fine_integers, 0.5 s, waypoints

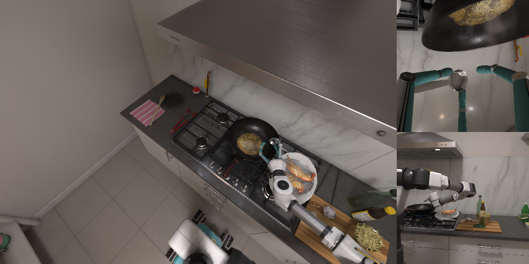R 662 11 220, 84 49 -25, -26 75 62, 52, tips 0 -30 200, 33 19 199, -26 13 199. Base. Camera 33 36 1075, 42 34 -84, 63 -78 0
66180,1054,22005,1514,18998,8485,5197,0,-2991,20005,3317,1913,19939,-2572,1330,19868,0,0,0

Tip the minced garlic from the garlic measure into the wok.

63611,-8083,22482,6164,19627,10113,3725,0,-2723,19937,3341,1935,19943,-2255,925,19769,-4,17,1
